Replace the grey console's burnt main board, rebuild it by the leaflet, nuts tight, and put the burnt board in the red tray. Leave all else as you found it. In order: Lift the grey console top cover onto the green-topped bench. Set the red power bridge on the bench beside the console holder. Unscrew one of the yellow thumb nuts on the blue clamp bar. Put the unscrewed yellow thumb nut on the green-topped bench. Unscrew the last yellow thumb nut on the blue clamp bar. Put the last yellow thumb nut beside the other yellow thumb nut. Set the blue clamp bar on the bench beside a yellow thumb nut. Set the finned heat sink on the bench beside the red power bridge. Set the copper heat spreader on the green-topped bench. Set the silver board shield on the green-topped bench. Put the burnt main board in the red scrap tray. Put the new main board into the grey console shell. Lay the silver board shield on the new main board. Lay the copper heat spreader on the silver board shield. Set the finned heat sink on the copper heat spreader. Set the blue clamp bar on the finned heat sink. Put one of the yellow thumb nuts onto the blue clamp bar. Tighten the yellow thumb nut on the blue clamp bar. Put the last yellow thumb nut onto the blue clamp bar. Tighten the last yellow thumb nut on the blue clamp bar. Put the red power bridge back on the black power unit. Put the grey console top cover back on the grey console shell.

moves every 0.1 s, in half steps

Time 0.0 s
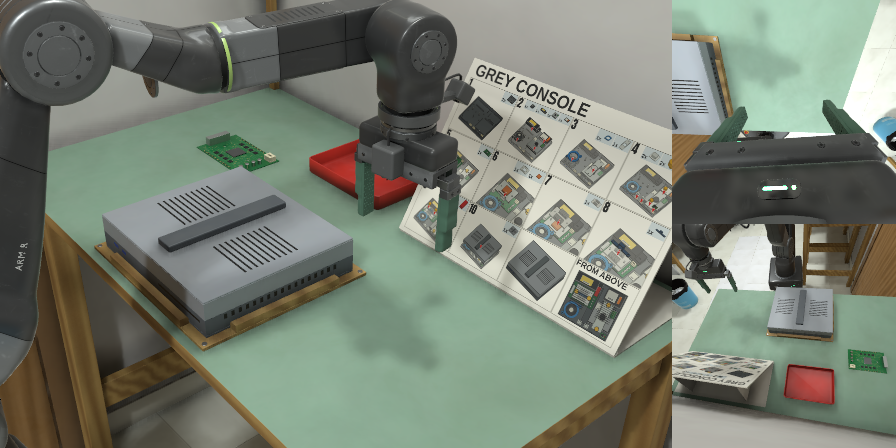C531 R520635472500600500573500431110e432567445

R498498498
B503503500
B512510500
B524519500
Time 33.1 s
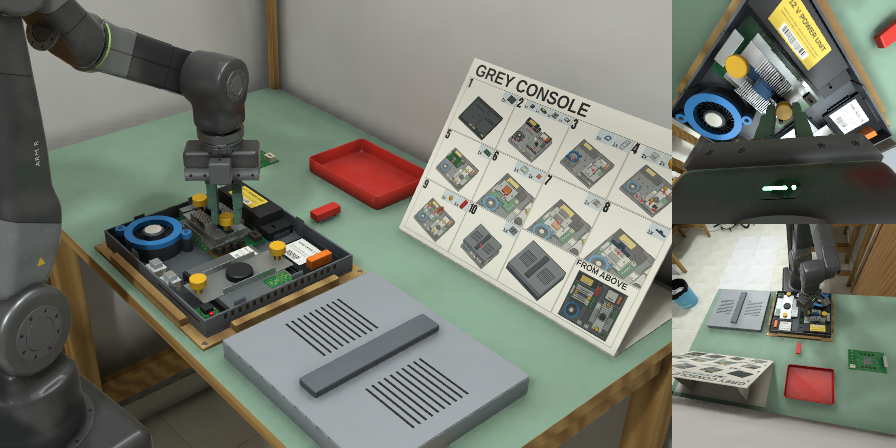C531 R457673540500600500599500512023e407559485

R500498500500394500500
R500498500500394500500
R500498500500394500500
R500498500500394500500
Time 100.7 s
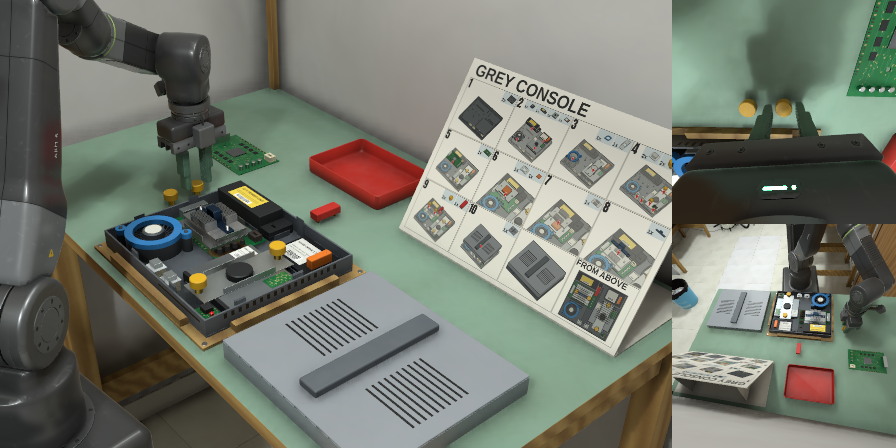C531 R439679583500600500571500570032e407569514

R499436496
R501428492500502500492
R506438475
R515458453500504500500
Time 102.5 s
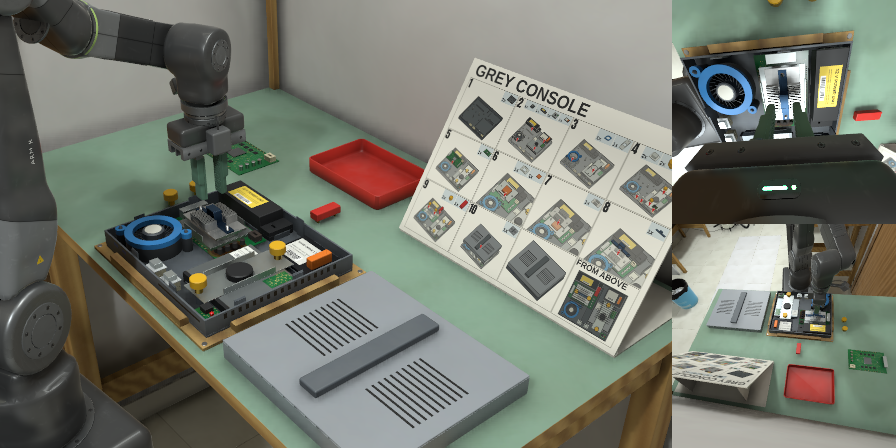C531 R451665547500600500578500563024e404559484

hold
R500512500
R502526500
R502532500
R500530498
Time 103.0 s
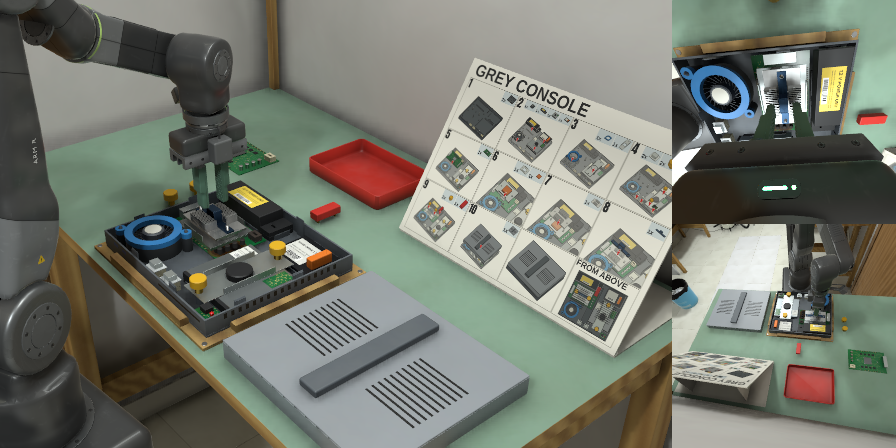C531 R451670547500600500578500563024e405559486

R500522498
R500514498
R500508500
hold
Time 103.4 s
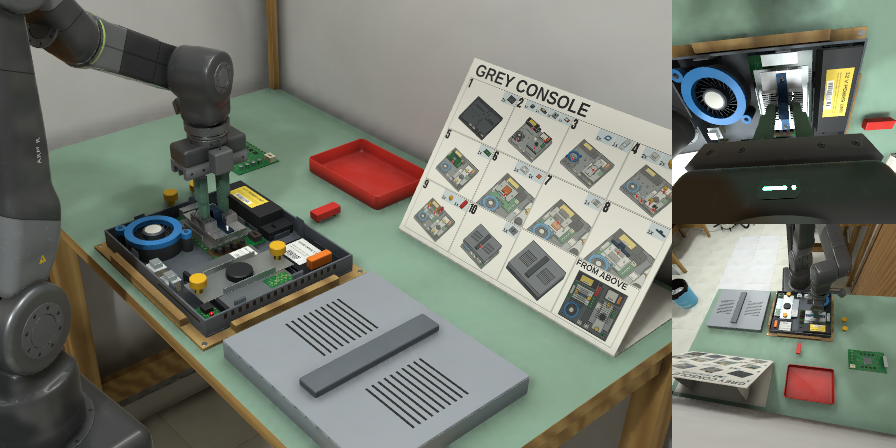C531 R451674547500600500578500563024e406560489

hold
R500498498500500500476
hold
hold
hold
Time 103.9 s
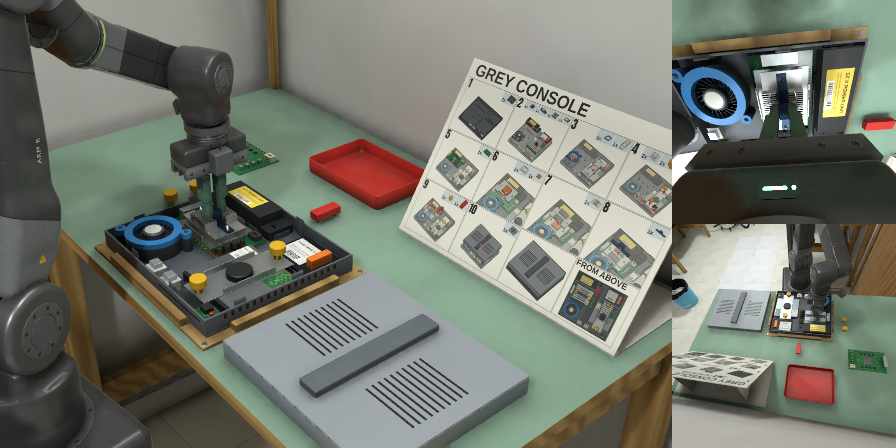C531 R451674547500600500578500563013e406560489

hold
hold
R500484500
R498466500
R498458502
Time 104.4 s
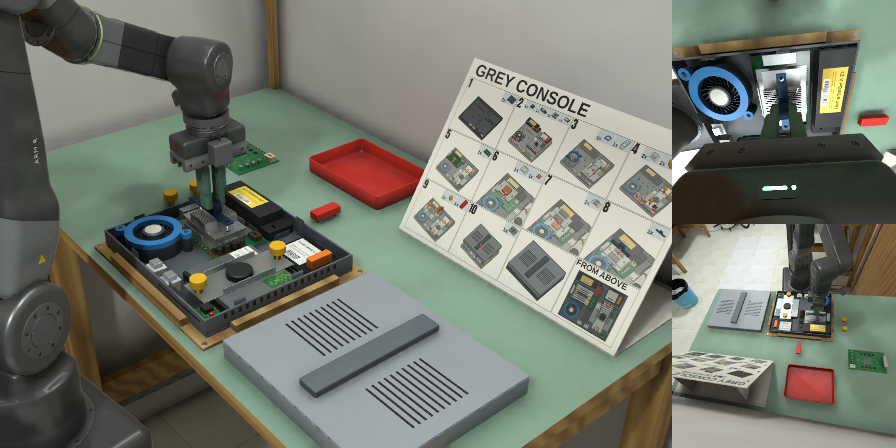C531 R451669548500600500578500563013e405559487

R498460512
R494472539
R490486568
R489496589
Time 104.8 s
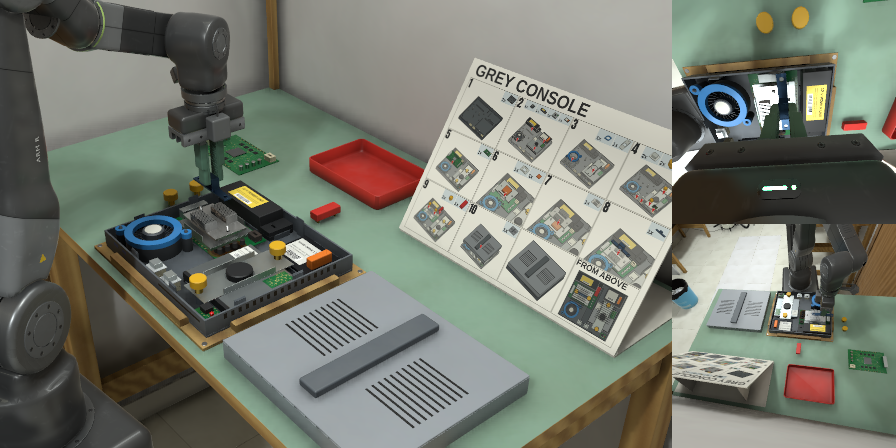C531 R450664559500600500578500563013e405560489

R488498597500500500500
R487500601
R485500601
R486500597
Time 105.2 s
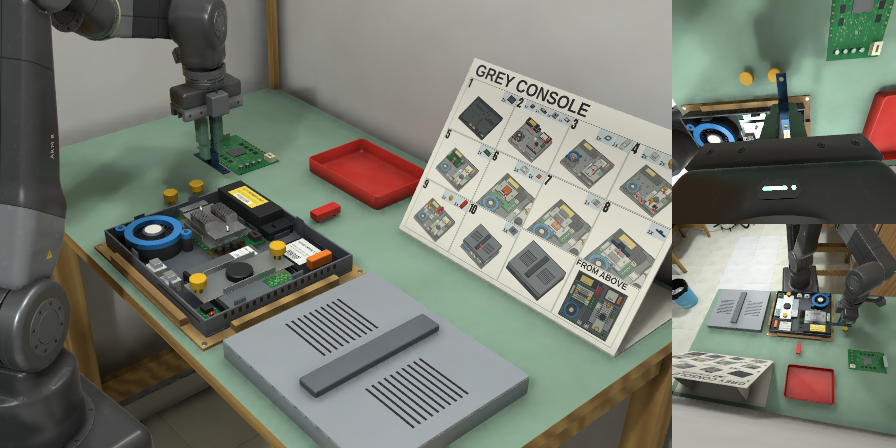C531 R447664581500600499578500563013e408565506

R487502589
R490514570
R493532548
R496548525
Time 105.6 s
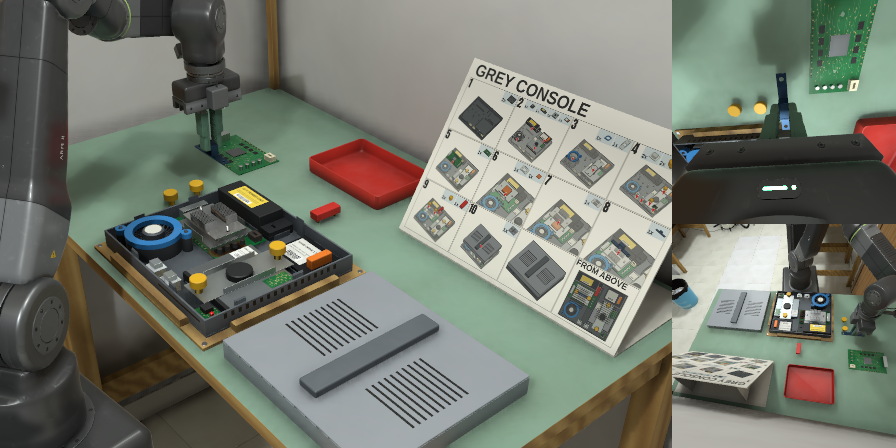C531 R445669596500600500578500563013e409571519

R499558506
R500552498
R501540496
R501528496
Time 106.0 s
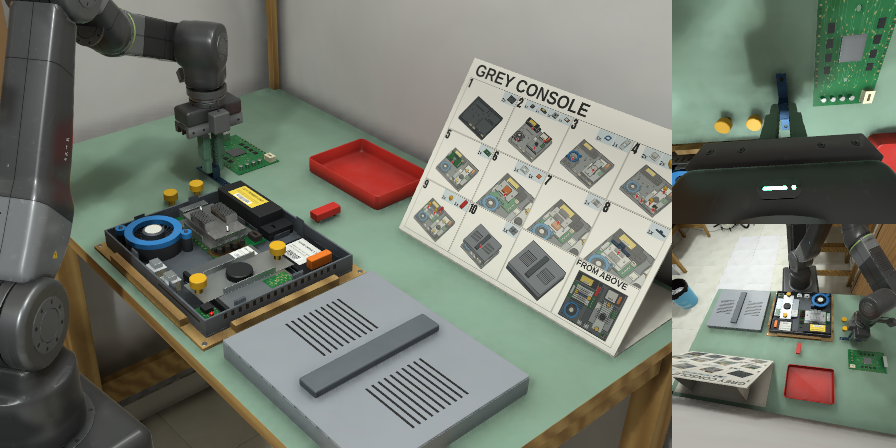C531 R445681596500600500578500563013e410574524

R500516498
R500506498
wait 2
R500500498500500500515
hold
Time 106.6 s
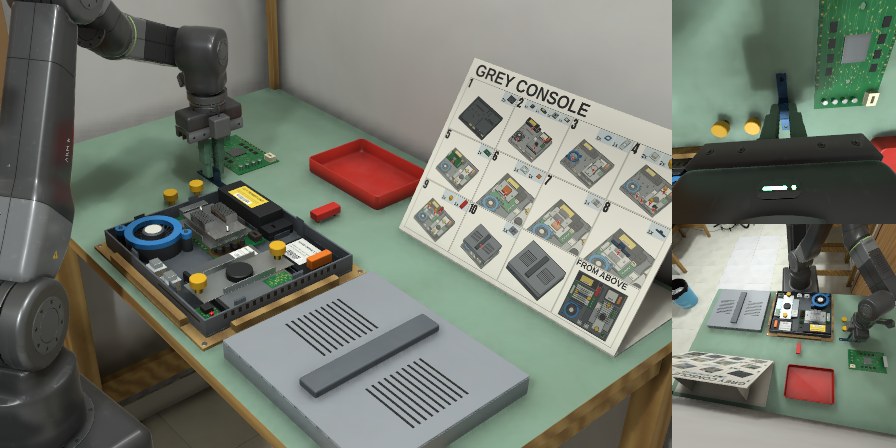C531 R445682596500600500578500563013e410575525

hold
hold
hold
hold
R499486496
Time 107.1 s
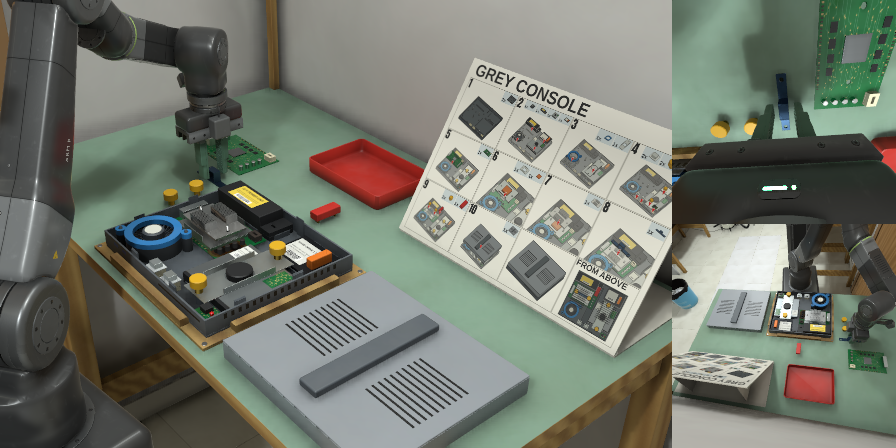C531 R445682596500600500578500563028e410575525

R499466496
R499444496
R501428496
R504432483500500500539
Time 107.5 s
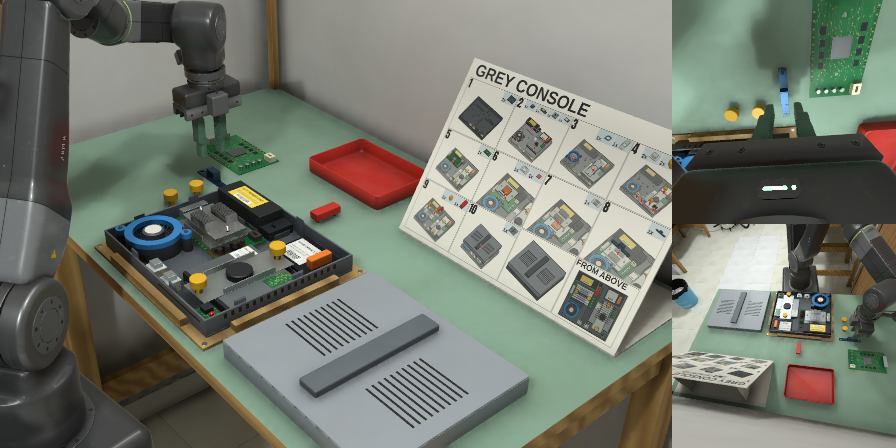C531 R445669595500600500578500563028e409572520

R506450461
R508472434
R511488409
R513496395
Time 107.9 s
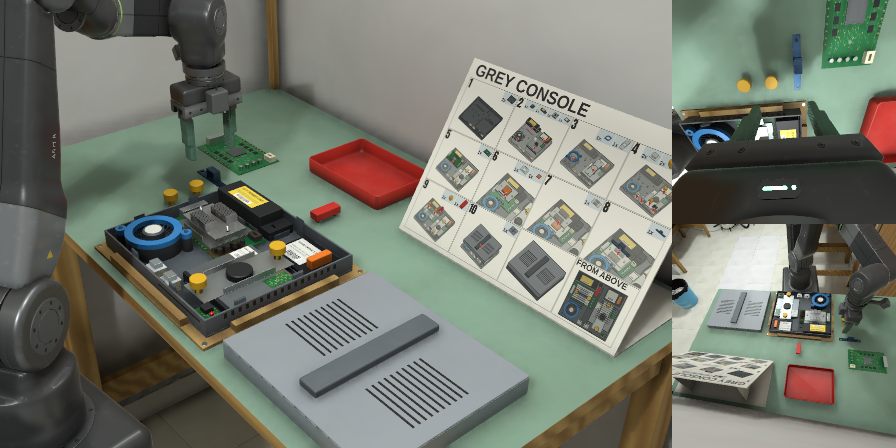C531 R447664579500600500578500563067e408566508

R514498391
R512498393
R513498397
R511504409
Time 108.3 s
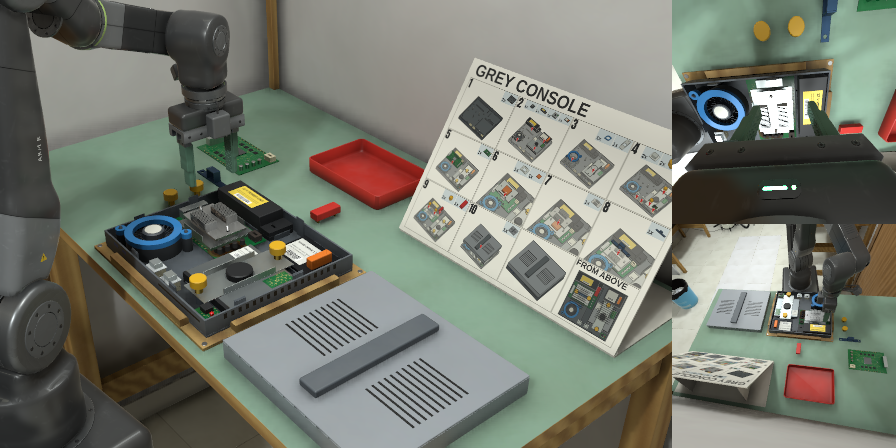C531 R450664556500600501578500563067e405560491

R509512426
R507518452
R503520477
R501516492
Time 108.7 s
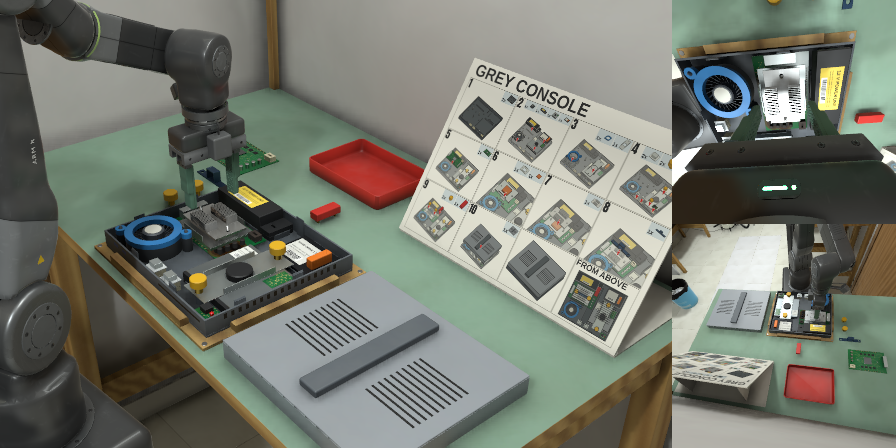C531 R451668548500600500578500563067e404559485

hold
hold
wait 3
R498512500
R498526500
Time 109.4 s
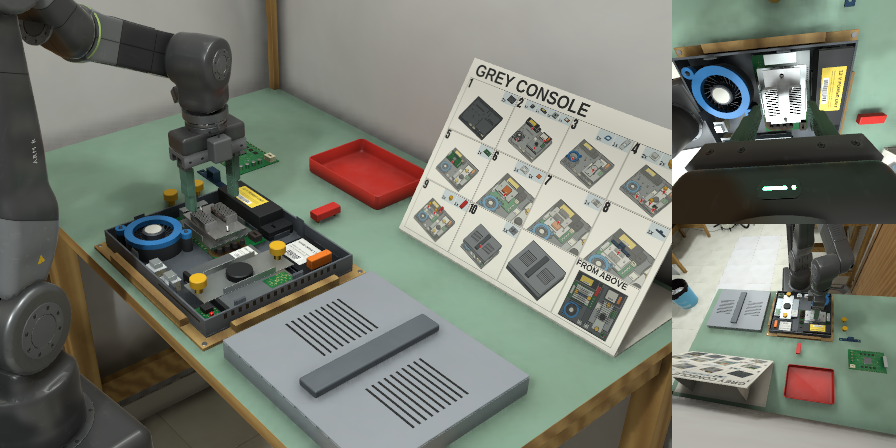C531 R451670547500600500578500563067e405559486

R500532500
R500530500
R500522500
R500514500
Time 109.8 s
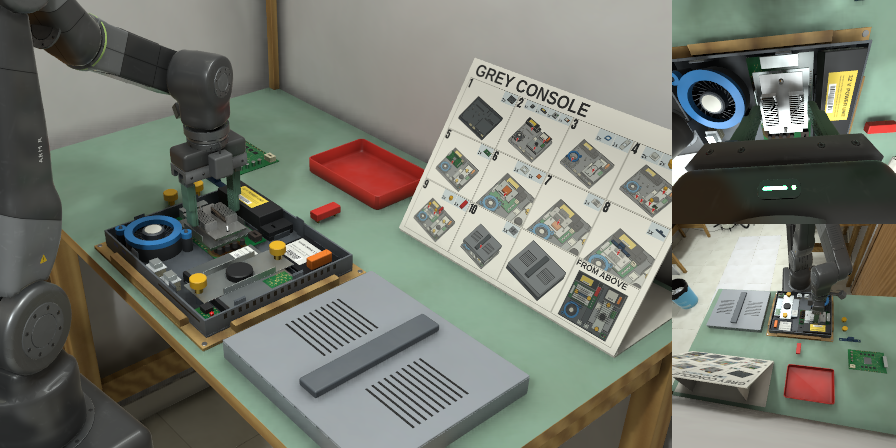C531 R451676548500600500578500563067e406560490

hold
R500502498
R500500498500500500460
R500500498500500500460
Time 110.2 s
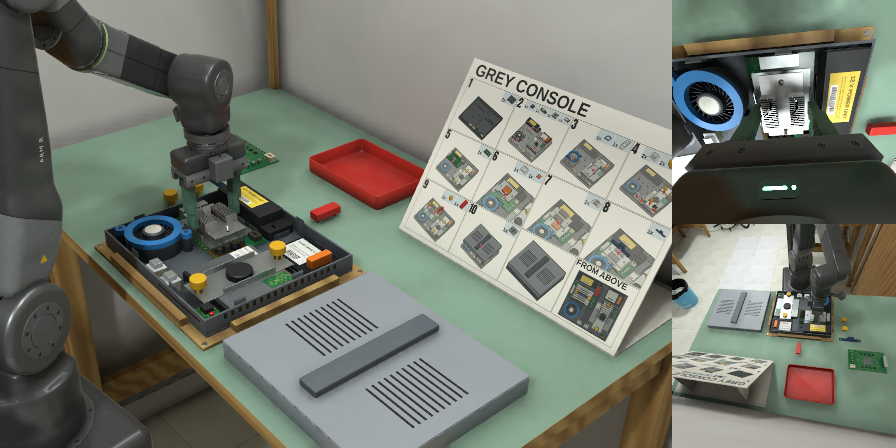C531 R451677548500600500578500563067e407560491

R500498498500500500460
R500498498500500500460
R500500500500500500490
R500500500500500500490
R500498500500500500490
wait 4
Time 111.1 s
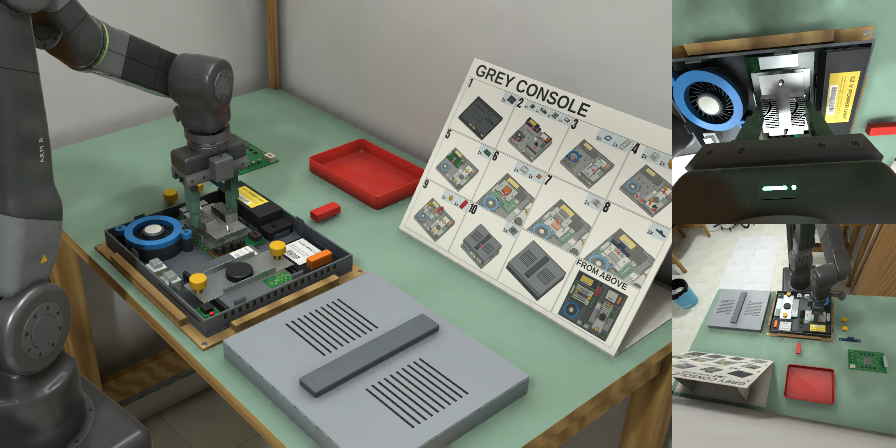C531 R451677548500600500578500563057e407561491

R498484498
R500466498
R502452500
R505446505
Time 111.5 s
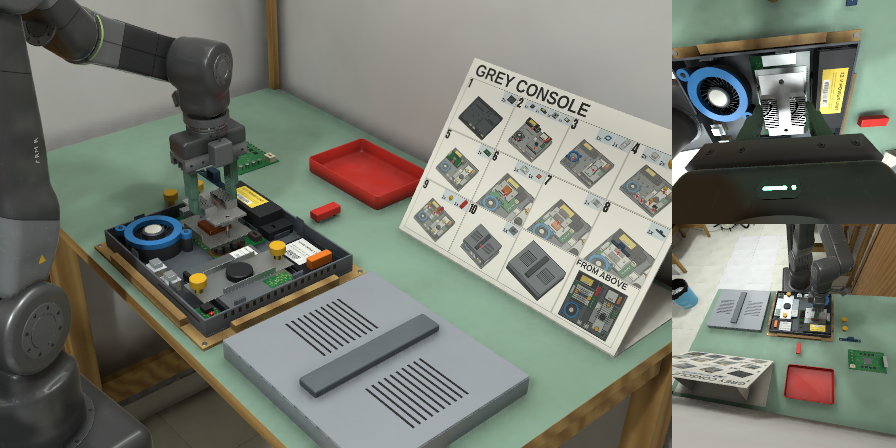C531 R451669548500600500578500563057e405560487

R521456519
R540472535
R558488552
R570496564
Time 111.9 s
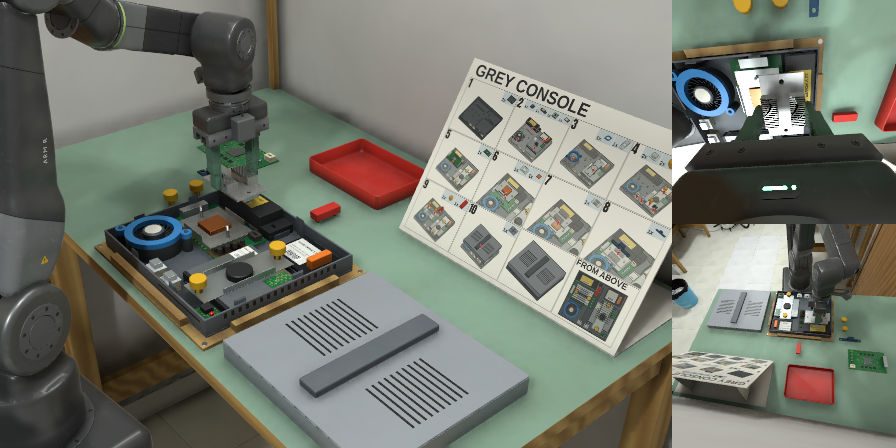C531 R461664557500600499578501563057e409561492

R575500570
R573498568
R570498564
R565502559
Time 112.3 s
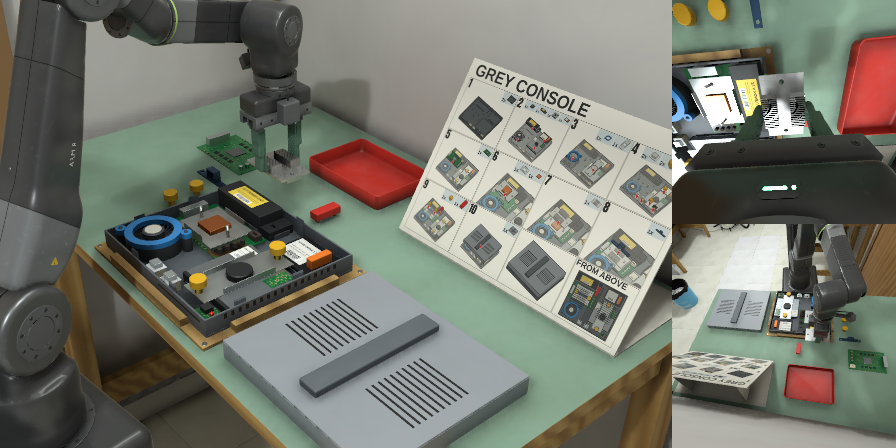C531 R478664573499600499578501563057e420568508

R551518545
R533536529
R516550514
R504558501
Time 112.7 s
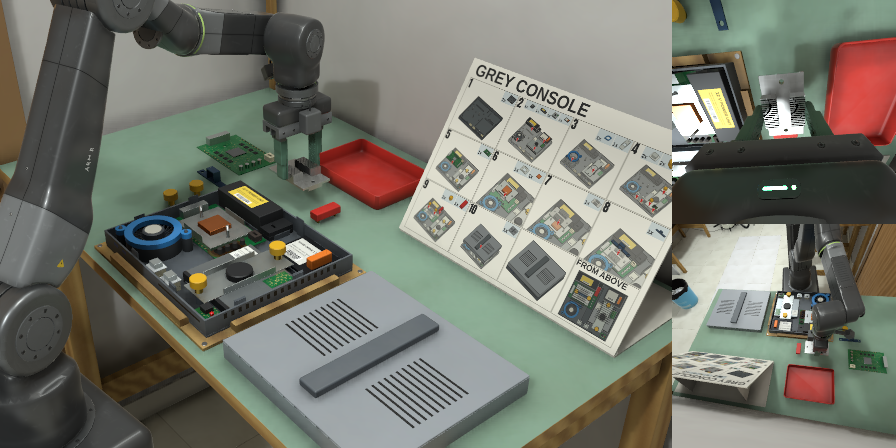C531 R484673578500600499578501563057e427575517

R498552498
R498540498
R500526498
R500514498
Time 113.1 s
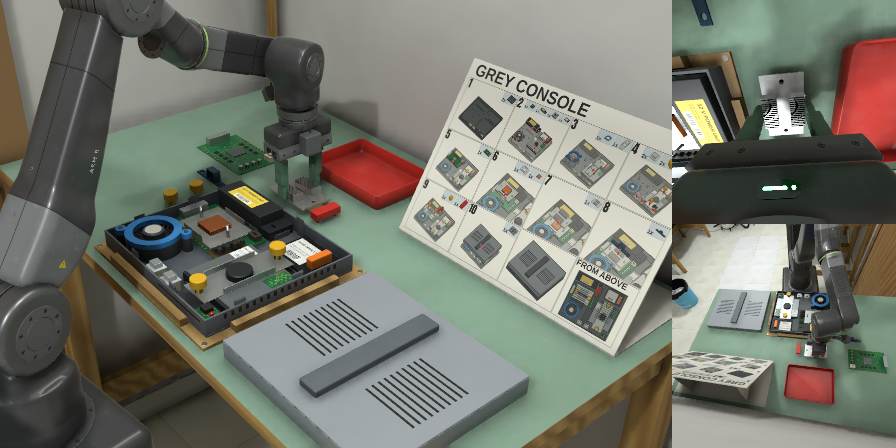C531 R484682578500600500578500563057e429577520

R498506498
hold
hold
R500500498500500500514
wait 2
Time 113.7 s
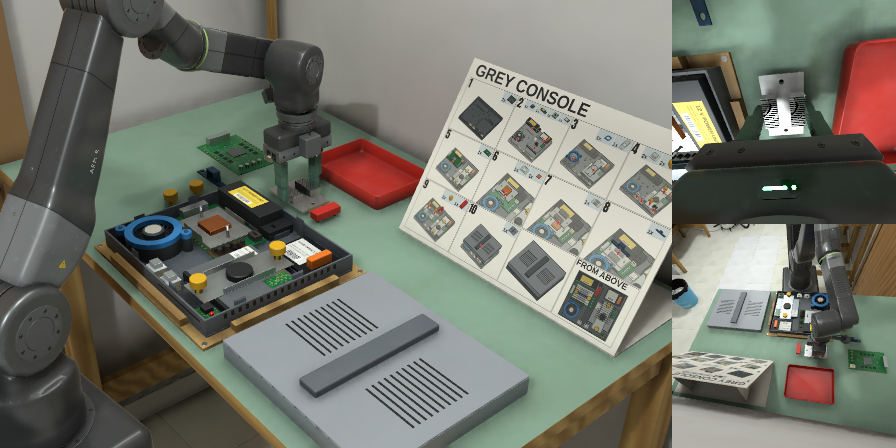C531 R484682578500600500578500563061e429577520

hold
hold
hold
R500494498
R500478498
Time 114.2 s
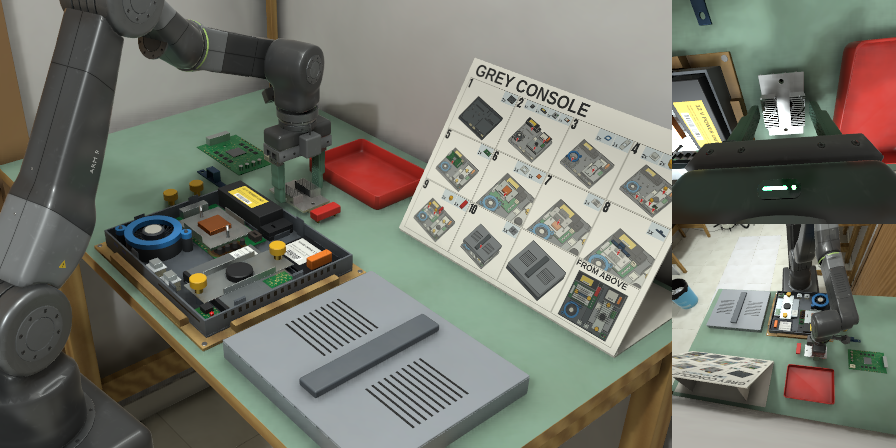C531 R484682578500600500578500563071e429577520

R500460498
R498442498
R497432496500500500476
R488440488
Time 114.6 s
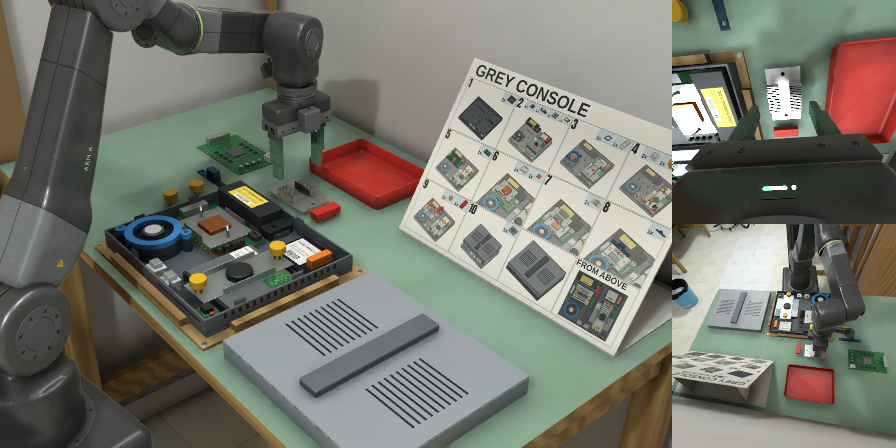C531 R484669578500600500578500563071e426574516

R476452477
R456472460
R439488444
R432496437
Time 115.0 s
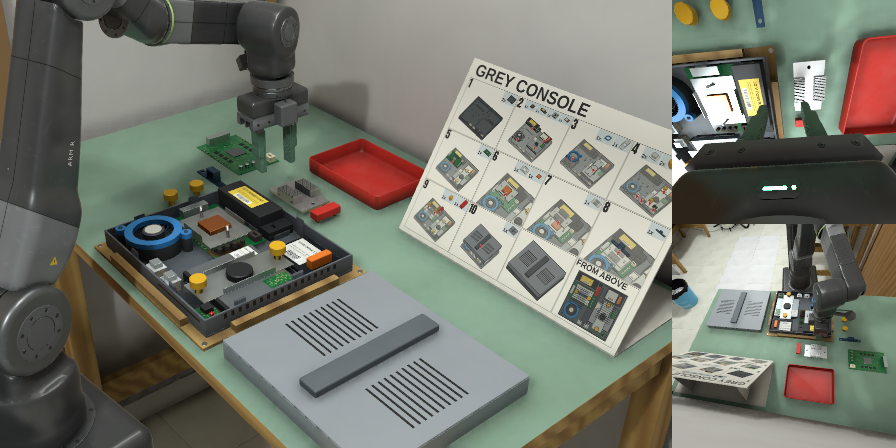C531 R473664568500600500578500563047e419567507

R429498434
R429500432
R429500434500500500500
R437502441
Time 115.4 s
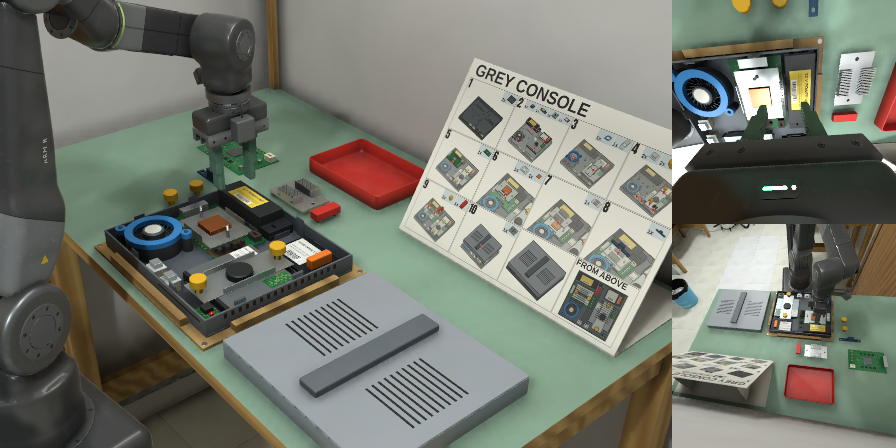C531 R457664554500600500578500563047e408561492

R448510451
R467526467
R481536483
R493532493
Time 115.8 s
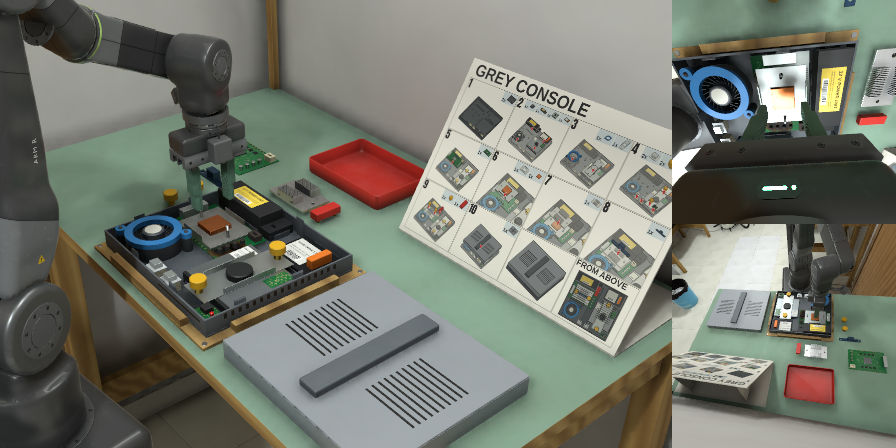C531 R451670548500600500578500563047e405559486

R498522498
hold
hold
hold
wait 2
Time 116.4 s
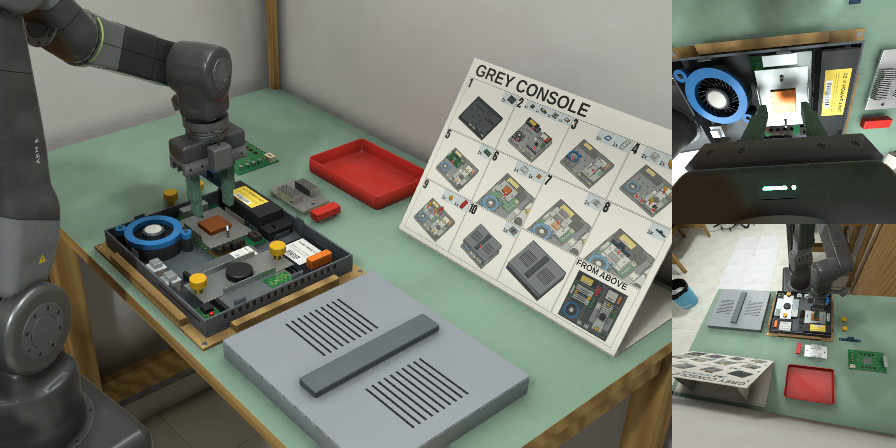C531 R451672548500600500578500563047e405560488

R500520498
R500538498
R500536500
R500522498
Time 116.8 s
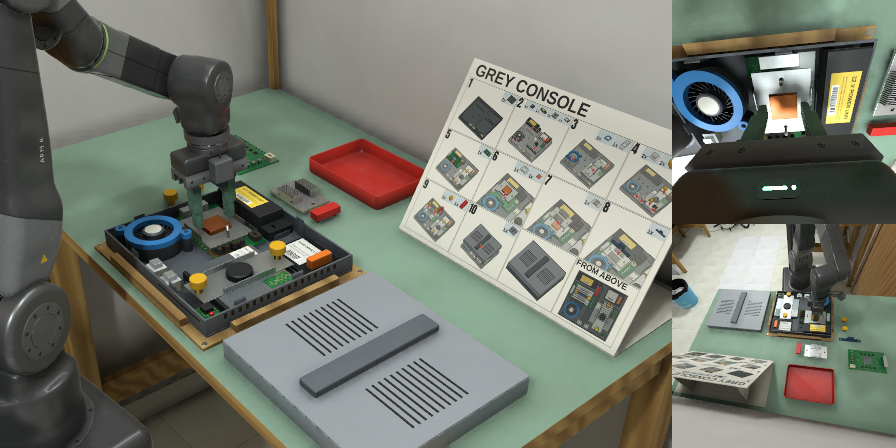C531 R451678548500600500578500563047e407561492

R500512498
hold
hold
R500498500500500500460
R500498500500500500460
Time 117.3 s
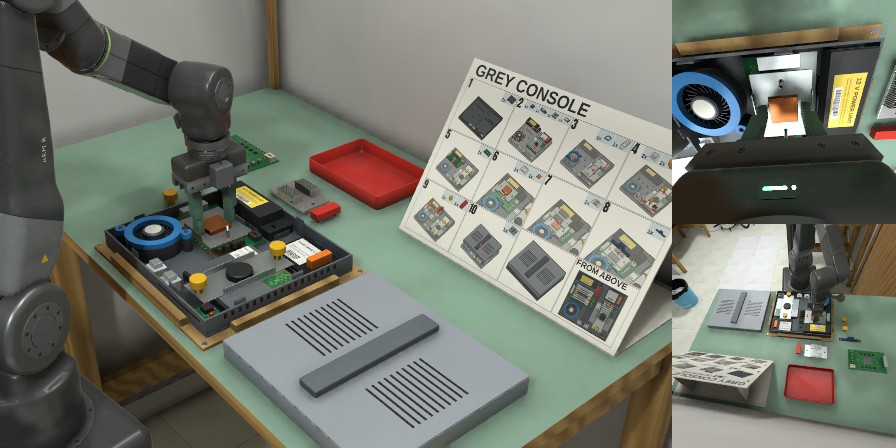C531 R451680548500600500578500563047e408561493

R500498498500500500460
hold
R500500498502500500490
R500500500500500500490
